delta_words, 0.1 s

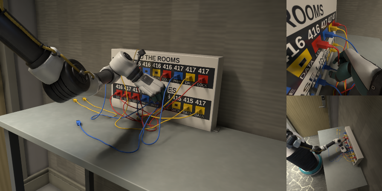R 80 265 932, 35 82 45, 79 0 -61, 16, tips 15 25 124, 15 68 125, 7 44 75, -10 40 66, -22 39 60. Base. Camera 1219, 1 26 97, 100 -3 0

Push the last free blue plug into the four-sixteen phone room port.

R left 13 up 2 near 18 tipaway 0 open 1t500500500i500500500m500500500r500500500l500500500 B500500500
